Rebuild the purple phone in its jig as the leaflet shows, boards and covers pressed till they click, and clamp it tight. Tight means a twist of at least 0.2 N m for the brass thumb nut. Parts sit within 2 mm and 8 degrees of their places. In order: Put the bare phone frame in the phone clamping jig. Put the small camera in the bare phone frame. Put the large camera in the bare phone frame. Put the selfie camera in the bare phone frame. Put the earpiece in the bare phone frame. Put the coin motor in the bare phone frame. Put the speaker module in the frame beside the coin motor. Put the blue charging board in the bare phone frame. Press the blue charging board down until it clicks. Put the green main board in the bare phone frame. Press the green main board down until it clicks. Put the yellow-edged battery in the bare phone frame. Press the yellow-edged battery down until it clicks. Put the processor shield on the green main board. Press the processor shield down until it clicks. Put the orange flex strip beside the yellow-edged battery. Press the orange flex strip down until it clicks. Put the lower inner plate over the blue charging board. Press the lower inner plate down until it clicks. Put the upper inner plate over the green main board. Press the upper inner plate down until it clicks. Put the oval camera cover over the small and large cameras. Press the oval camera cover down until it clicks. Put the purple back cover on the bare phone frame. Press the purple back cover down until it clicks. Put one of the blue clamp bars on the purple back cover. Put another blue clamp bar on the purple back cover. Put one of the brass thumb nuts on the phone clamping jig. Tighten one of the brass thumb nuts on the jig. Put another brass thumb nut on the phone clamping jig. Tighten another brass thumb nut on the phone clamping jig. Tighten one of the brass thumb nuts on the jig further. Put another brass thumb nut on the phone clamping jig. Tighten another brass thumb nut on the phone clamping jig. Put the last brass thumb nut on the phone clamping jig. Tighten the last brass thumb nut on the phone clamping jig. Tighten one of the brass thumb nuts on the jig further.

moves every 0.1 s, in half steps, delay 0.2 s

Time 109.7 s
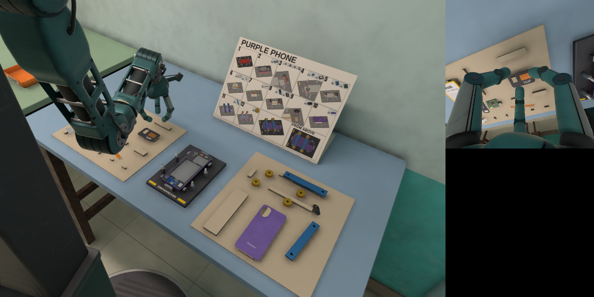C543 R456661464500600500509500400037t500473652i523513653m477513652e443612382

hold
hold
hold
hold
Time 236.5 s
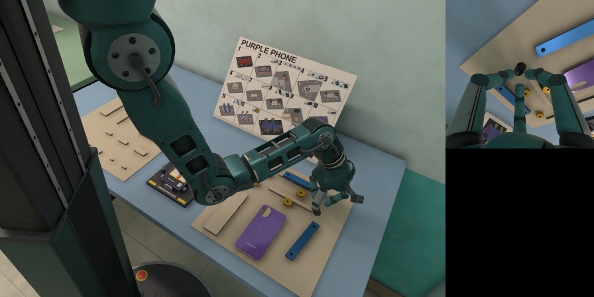C543 R579668384500600500401500511023t500480652i517510653m483510653e501624361

hold
R500500500500500500500t500503500i497498500m503498500
Rt500505500i495497500m505497500
R501498498500498500500t500505500
Rt500505500i495497500m505497500
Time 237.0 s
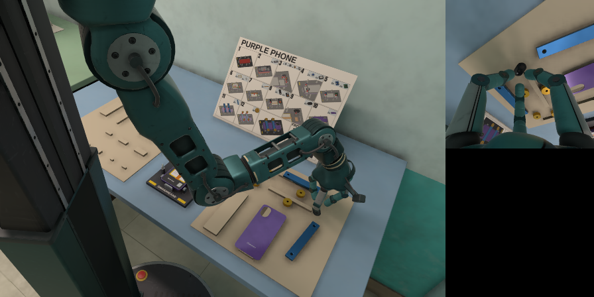C543 R579668383500600500400500509016t500484652i514508653m486508653e501624361

Rt500505500i495497500m505497500
Rt500505500i495497500m505497500
Rt500505500i495497500m505497500
Rt500505500i495497500m505497500
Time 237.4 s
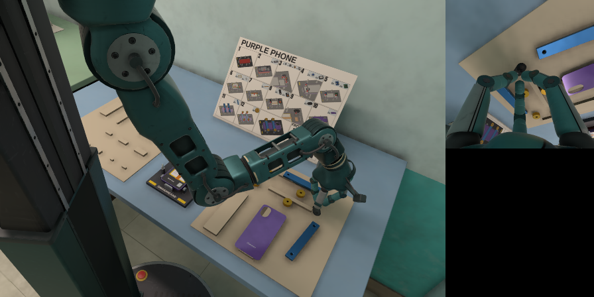C543 R579668383500600500400500508005t500489653i509505653m491505653e501624361

Rt500505500i496498499
Rt500504498i494497497m506497497
R500502500t500505498i492496496m508496496
R500514500500498500500t500505497
R498528499
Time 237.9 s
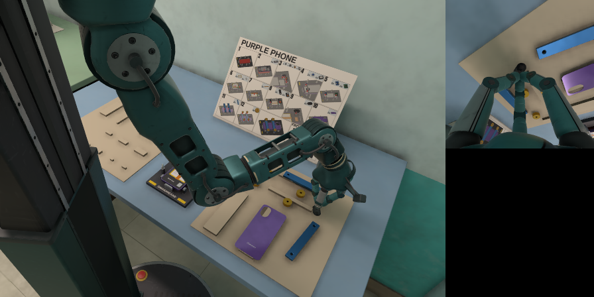C543 R579668383500600500400500508000t500492653i507504654m493504654e501624361

R498530499
R500526500
R500518500
R501514498
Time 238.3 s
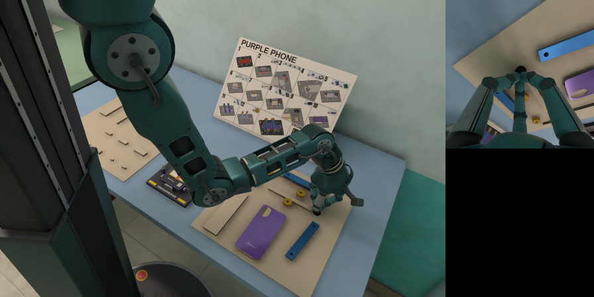C543 R579673383500600500400500507000t500492653i507504654m493504654e500624360

R505508497m507496496
R511508497
R518510497
R518508497i494496496m506496496
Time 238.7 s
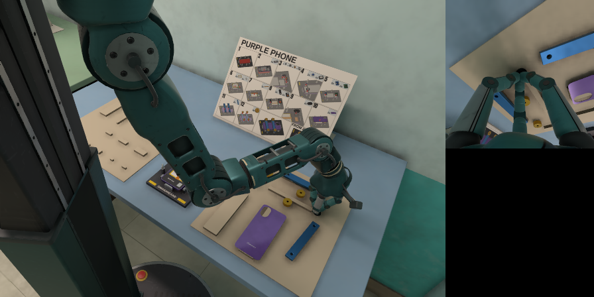C543 R579674383500600500400500507000t500492653i506504654m494504654e501624360

R511498497t500503498i496498497m504498497
R505490497t500499499i501500498m499500498
R502488499t500496500i504502499m496502499
hold
